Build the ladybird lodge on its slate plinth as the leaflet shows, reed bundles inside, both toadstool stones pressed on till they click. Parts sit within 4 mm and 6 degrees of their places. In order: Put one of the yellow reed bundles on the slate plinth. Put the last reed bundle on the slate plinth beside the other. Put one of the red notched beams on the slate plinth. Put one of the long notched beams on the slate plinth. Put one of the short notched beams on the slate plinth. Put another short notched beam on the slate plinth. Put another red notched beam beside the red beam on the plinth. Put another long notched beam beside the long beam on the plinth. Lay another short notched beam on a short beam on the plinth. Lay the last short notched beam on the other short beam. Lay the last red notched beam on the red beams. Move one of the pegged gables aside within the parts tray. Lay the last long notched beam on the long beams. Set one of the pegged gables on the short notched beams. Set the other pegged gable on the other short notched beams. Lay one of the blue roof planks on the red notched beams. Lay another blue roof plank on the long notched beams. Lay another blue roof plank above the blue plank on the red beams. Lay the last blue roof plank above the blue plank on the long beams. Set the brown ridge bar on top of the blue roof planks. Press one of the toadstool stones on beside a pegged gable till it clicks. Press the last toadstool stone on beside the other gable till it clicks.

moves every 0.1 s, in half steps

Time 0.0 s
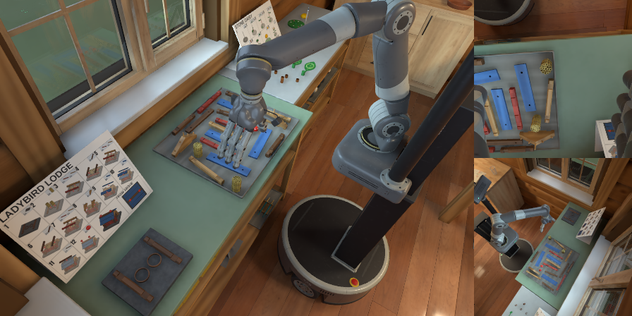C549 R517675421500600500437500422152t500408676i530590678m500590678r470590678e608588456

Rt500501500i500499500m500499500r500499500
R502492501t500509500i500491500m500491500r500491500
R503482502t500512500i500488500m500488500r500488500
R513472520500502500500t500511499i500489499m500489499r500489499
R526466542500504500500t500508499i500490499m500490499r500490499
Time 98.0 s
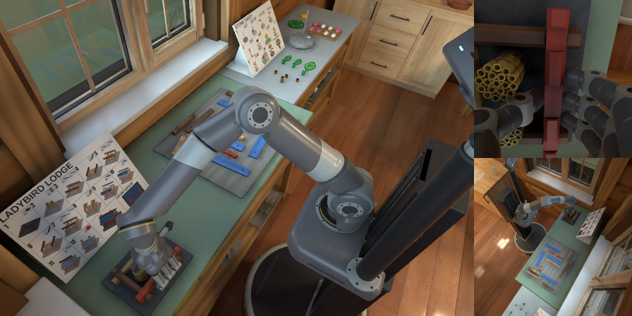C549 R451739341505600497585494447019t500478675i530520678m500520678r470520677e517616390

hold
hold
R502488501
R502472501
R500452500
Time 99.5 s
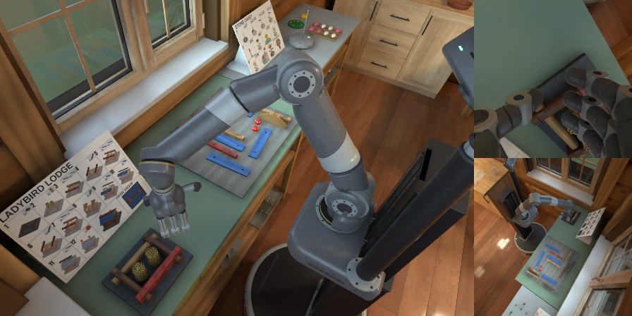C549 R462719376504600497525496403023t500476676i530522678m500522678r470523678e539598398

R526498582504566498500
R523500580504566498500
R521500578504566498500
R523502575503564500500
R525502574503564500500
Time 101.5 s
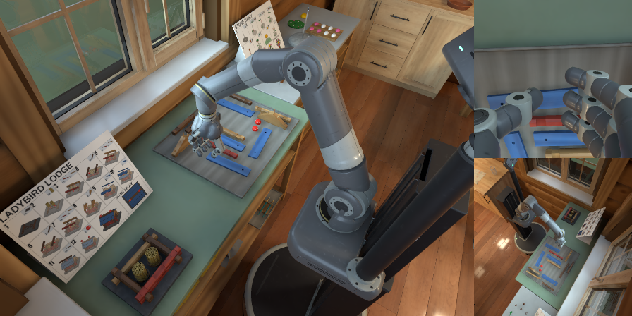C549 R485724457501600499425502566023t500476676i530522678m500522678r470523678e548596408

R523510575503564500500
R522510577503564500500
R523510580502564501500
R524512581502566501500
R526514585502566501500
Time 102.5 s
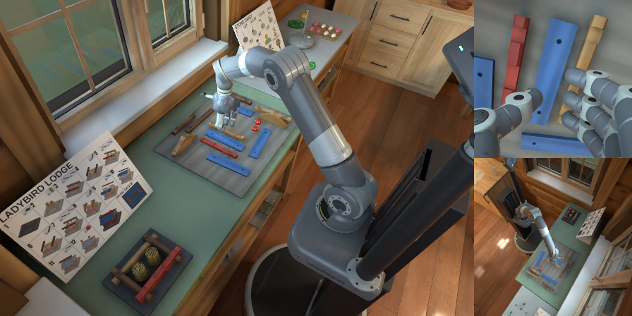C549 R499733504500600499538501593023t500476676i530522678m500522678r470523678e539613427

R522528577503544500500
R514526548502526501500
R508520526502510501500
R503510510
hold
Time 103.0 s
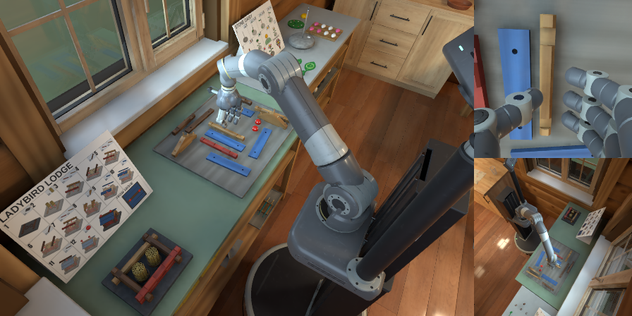C549 R502738514500600500553500585023t500476676i530522678m500522678r470523678e537621435

hold
hold
R498512496
R498526493
R498540493
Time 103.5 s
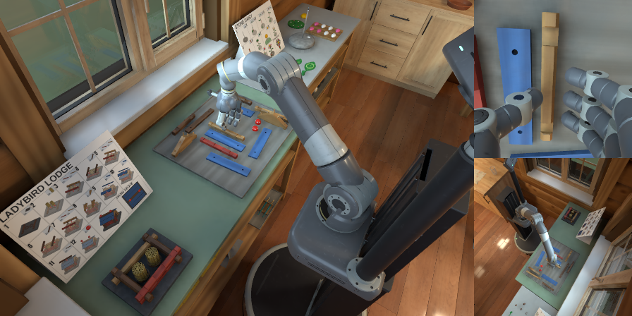C549 R502742513500600500553500585023t500476676i530522678m500522678r470523678e537622435

R499546494
R501538498
R502524504
R502510504
hold
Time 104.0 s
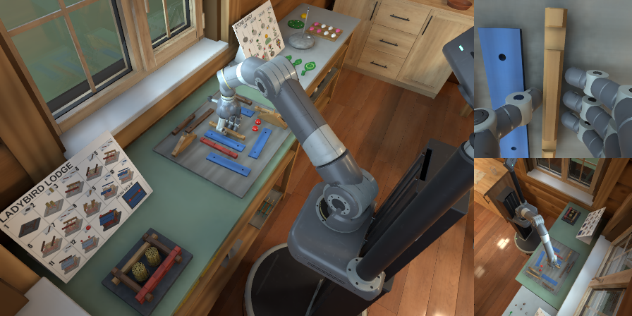C549 R502749513500600500553500585023t500476676i530522678m500522678r470523678e535626437

R500500500
Rt500505500i500496500m500495500r500496500
hold
Ri500496500m500495500
Rt500499500i500496500m500499500r500496500
Ri500501500r500496500
Rt500510496i500496498m500494498r500497499
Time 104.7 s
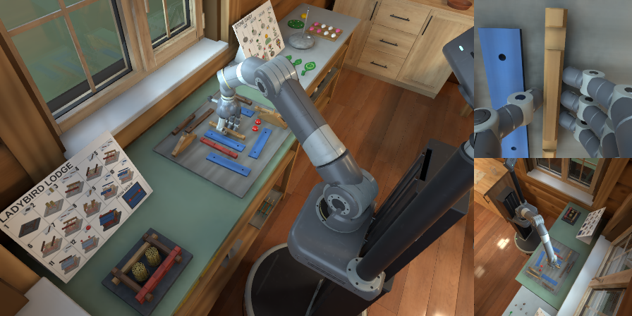C549 R502749513500600500553500585018t500477676i530519678m500519678r470518678e535626437

Rt500521492i500492497m500490496r500493497
Rt500527488i500487495m500487495r500490496
Rt500524489m500487495r500489496
Rt500522490m500486495
hold
Rt500521491i500488496m500487495
hold
R500492500
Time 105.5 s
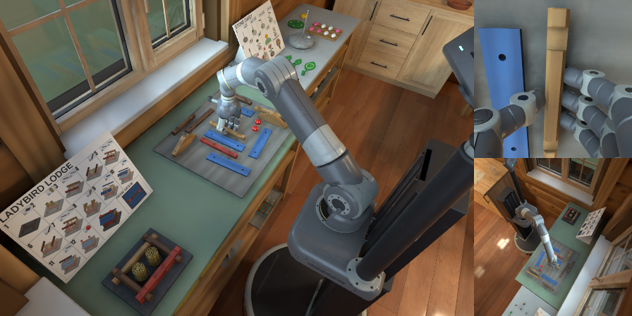C549 R502749513500600500553500585014t500481675i530518678m500518678r470518678e535626437

R502482501498498499500t500520491r500490496
R498468493
R491456478500498500500
R477450450500494500500
R463450422500486500500
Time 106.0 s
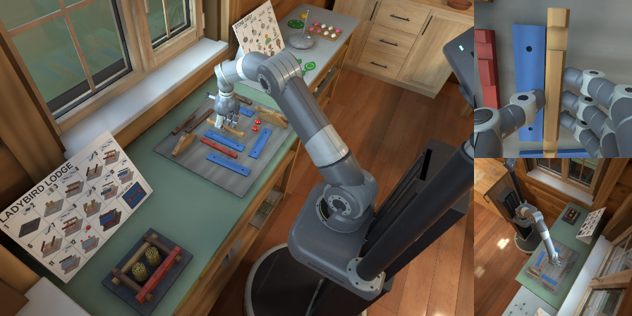C549 R499738506500600500549500587014t500481675i530518678m500518678r470518677e536619432

R453456399500476500500
R447460385500472500500
R444464378500468500500
R443468377501466498500
R443474377500464500500
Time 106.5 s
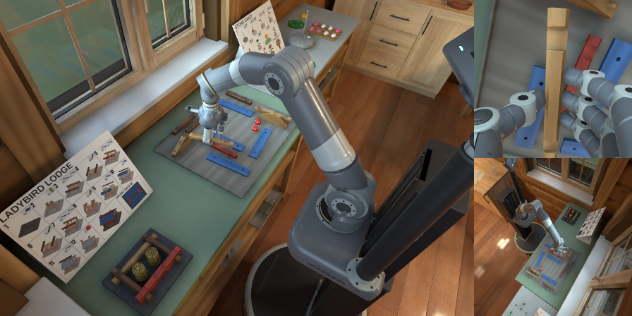C549 R484728474499600502522499598014t500481675i530518678m500518678r470518677e537605412

R443476377500462500500
R443478377498460499500
R443478377500458500500
R443482377500458500500
R443484377500458500500
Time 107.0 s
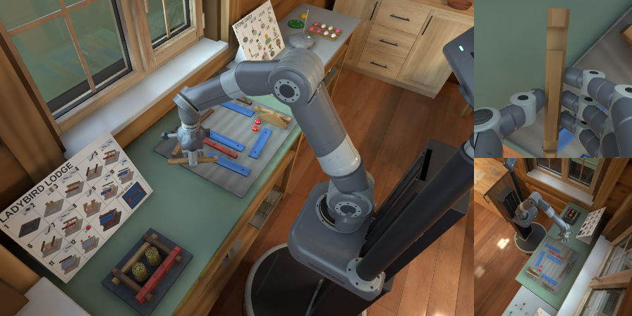C549 R468723440498600502483498598014t500481675i530518678m500518678r470518677e539598397

R443486377500458500500
R443488377500458500500
R444490375502458501500
R442492374502460501500
R442496374500460500500
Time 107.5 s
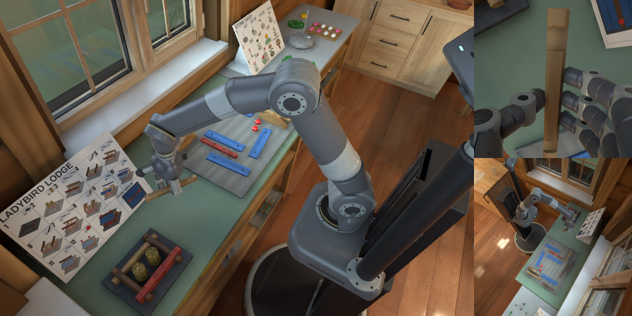C549 R453720405497600503446496584014t500481675i530518678m500518678r470518677e537597386

R443498377500462500500
R443502377500464500500
R444506375502466501500
R443514377502468501500
R445522381502470501500
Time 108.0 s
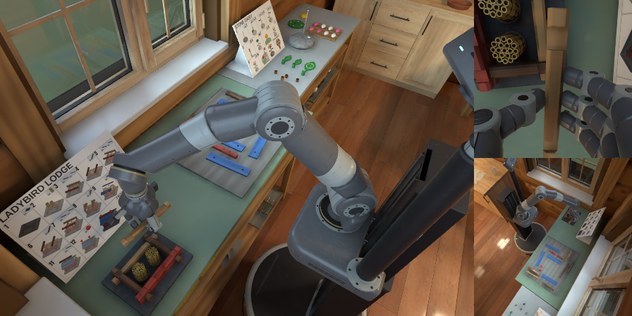C549 R439721374497600503423496564014t500481675i530518678m500518678r470518677e527604375

R452532394499476502500
R464542418499484502500
R476542449500490503500
R488534476
R498520493499500502500
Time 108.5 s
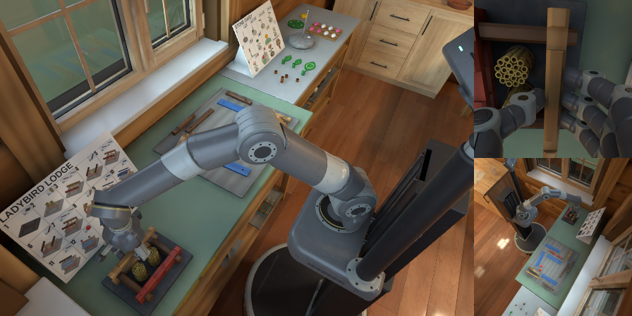C549 R430732354496600503415495552014t500481675i530518678m500518678r470518677e518614367

R500508500
hold
hold
hold
R500508503
R498520503
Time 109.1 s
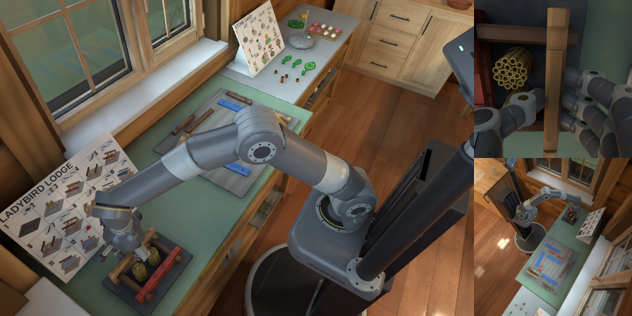C549 R430733355495600503415495552014t500481675i530518678m500518678r470518677e517615367

R498526503t500519492r500489496
R499524502
R499518502
R500512500499500502500
R500506500
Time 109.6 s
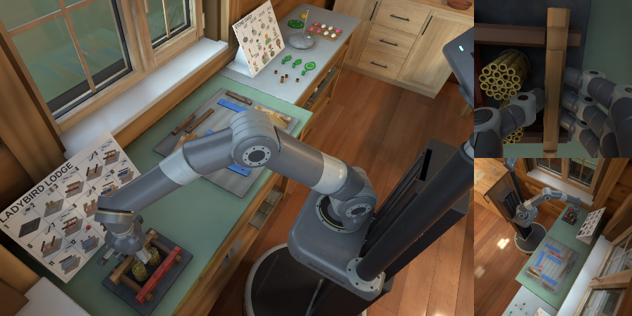C549 R429739355495600502415495553014t500481675i530518678m500518678r470518677e515617367

R502502501
hold
hold
Rt500510497i500494498m500493498r500494498
Rt500501500i500499500m500499500r500499500
Rt500499500i500501500m500502500r500502500
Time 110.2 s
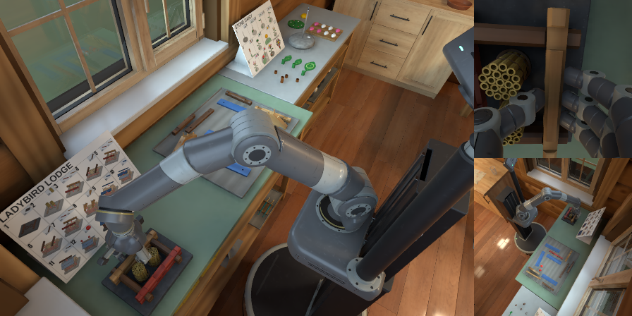C549 R429739355495600502415495553016t500480676i530519678m500519678r470519678e515617368

Rt500497500i500503500m500503500r500503500
Rr500503500
Ri500502500m500502500
Rr500501500
hold
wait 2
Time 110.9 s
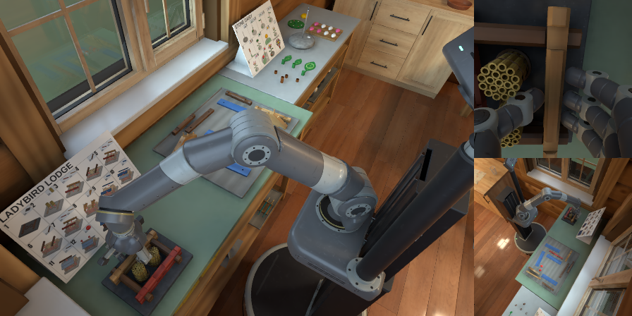C549 R429739355495600502415495553021t500477676i530522678m500522678r470522678e515617368

R500486500
R500472500
R500458503t500499500m500501500
R503452510t500498500i500501500
R515456534501500498500r500501500
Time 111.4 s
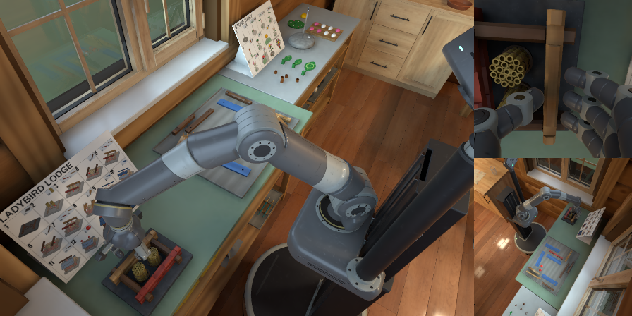C549 R429731356495600502415494552023t500477676i530522678m500523678r470522678e518613368

R526466562t500495500i500504500m500504500r500504500
R537474593504500498500t500488500i500512500m500512500r500512500
R544478614505502496500t500480500i500520500m500520500r500520500
R550482623505502494500t500474500i500524500m500523500r500524500
R554488628506500492500t500472500i500527500m500527500r500527500
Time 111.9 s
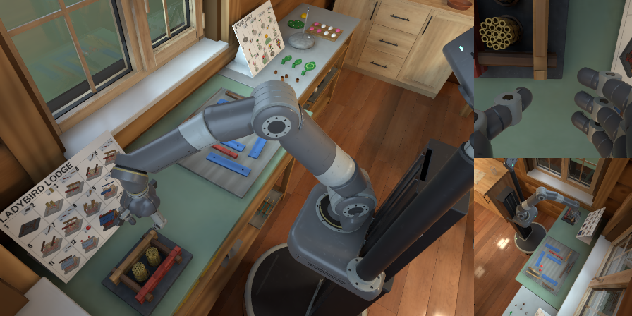C549 R440724381497600505415495553058t500459676i530540678m500540679r470540678e527604378

R552492630508500493500t500471500i500528500m500528500r500528500
R552494630508502493500t500472500i500528500m500526500r500525500
R552496630509502492500t500470500i500526500m500523500r500528500
R551498629509500492500t500476500i500525499m500524499r500521500
R552498627509500492500t500484500i500516499
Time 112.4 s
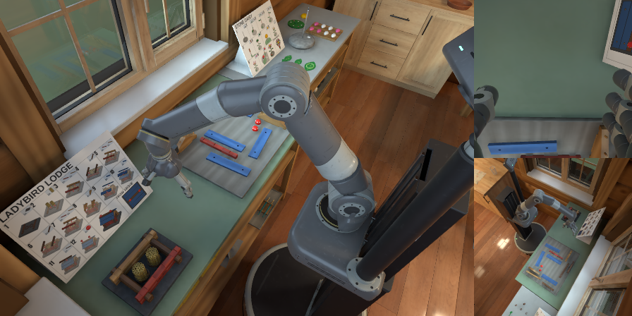C549 R454723417503599512415496553140t500417677i530583679m500580679r470582679e533601388

R552500630510502493500r500508499
R551502629510502493500t500495499m500503500
R551502629510502493500m500501500
R551502629510502493500r500501500
R552502630510500493500
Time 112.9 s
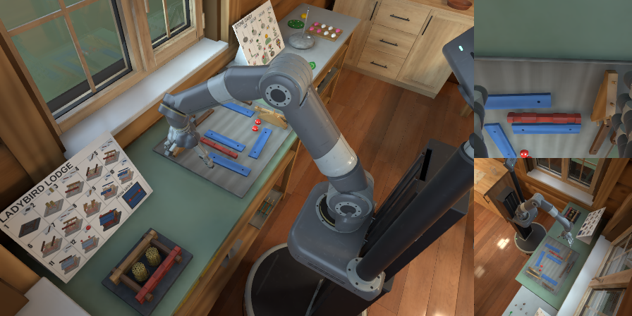C549 R468723453510597521416497554152t500408676i530591678m500590678r470590678e534602399

R554504628510500493500
R552506627510502493500
R551506629510502493500
R551508629510500493500
R551508629510500493500
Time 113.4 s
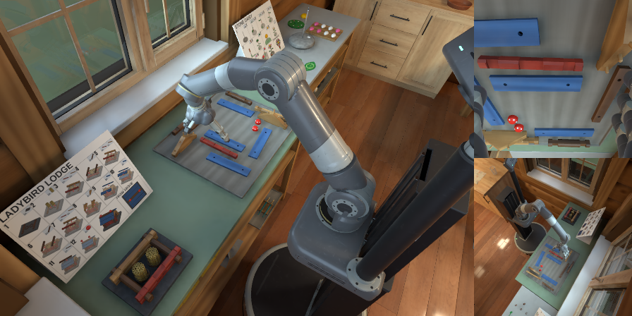C549 R483724489517594529416499554152t500407676i530591678m500590678r470590678e533608411

R551508629510500493500
R551508629512500494500
R552510630511500496500
R552512627509500494500
R551512629509502494500
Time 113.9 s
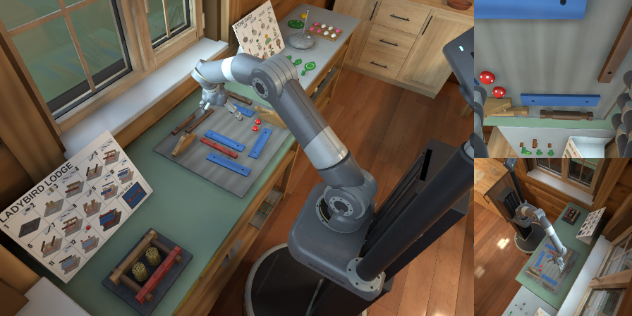C549 R496727521523591536416500554152t500407676i530591678m500590678r470590678e532620428

R551514629511500496500
R551516629510500497500
R550518626508500496500
R548522622508500496500
R539524605507500498500
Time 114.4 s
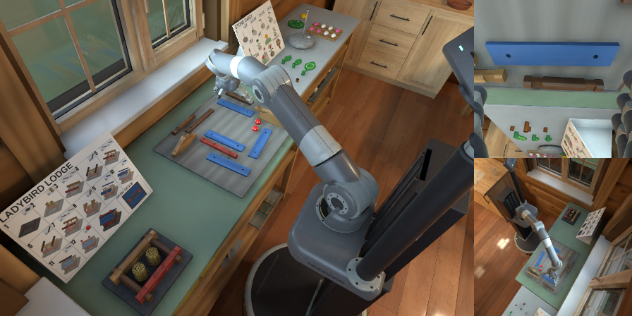C549 R511732560528587541417501555152t500407676i530591678m500590678r470590678e535642448

R530524583506498499500
R519522554506498499500
R510518527
R500510510
hold
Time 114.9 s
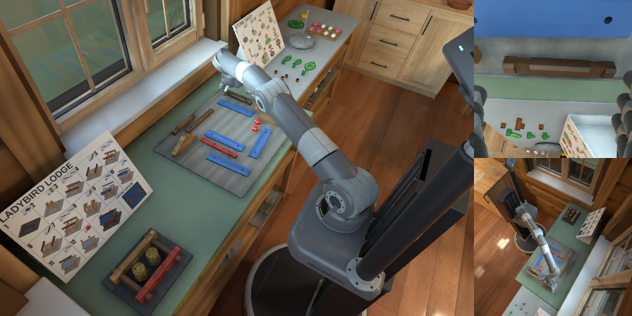C549 R517737573529585544417500555152t500407676i530591678m500590678r470590678e539657456

hold
hold
hold
hold
R499498502
hold
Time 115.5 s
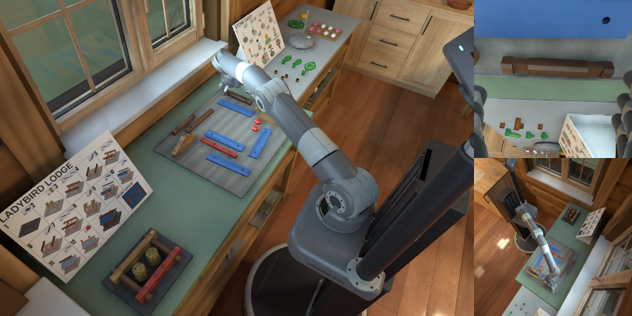C549 R516737573529585544416500555152t500407676i530591678m500590678r470590678e539657456

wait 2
Ri500502499r500502500
Ri500511495r500511495
Ri500521489r500521490
Ri500528483r500523487
Ri500522486r500517489
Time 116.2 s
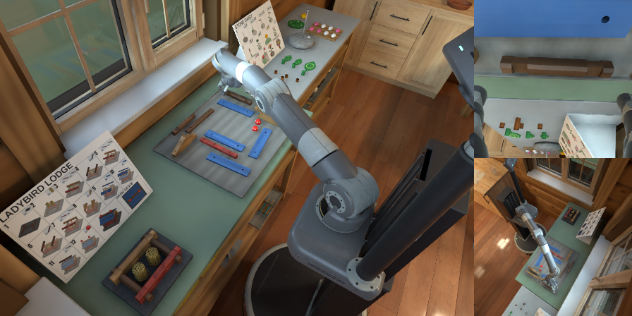C549 R516737573529585544416500555152t500407676i530610668m500590678r470610669e539657456

Ri500515489r500509493
Ri500507494r500507494
hold
hold
R497508500i500503497r500505496
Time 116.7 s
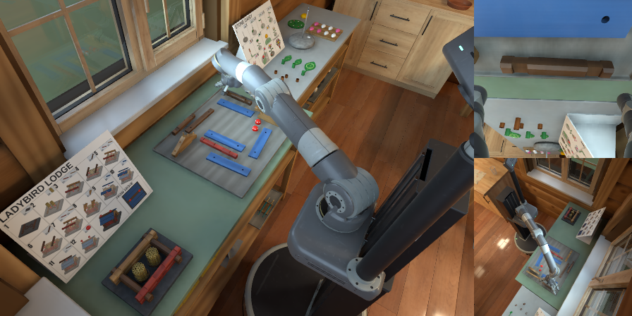C549 R516737573529585544416500555152t500408676i530622660m500590678r470616664e539657456

R496518502
R495534504r500505496
R494542505499500502500r500505496
R496544502r500504496
R500538500500500500500
